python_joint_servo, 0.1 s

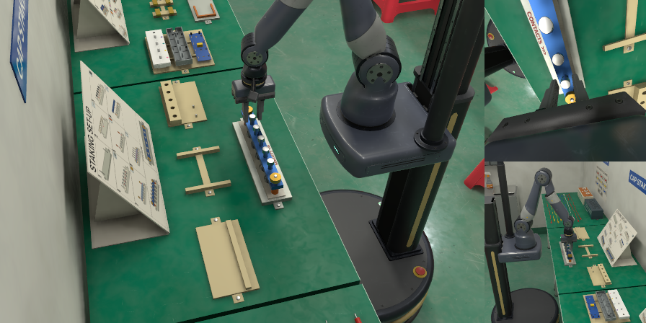R joints 15 30 117 0 32 -106, 367 -84 890, 1 -1 -100, 100 1 1, 29. Torso joints 526. Base. Camera 698 1082 1925, -18 -68 -71, -97 25 0
arm.servo_j([0.266, 0.526, 2.037, -0.003, 0.566, -1.842])
arm.gripper.move(0.029)
torso.move(0.526)
base.move(0.000, 0.000, 0.000)

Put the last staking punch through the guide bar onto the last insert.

arm.servo_j([0.266, 0.513, 2.037, -0.003, 0.579, -1.842])
base.move(0.000, 0.000, 0.001)
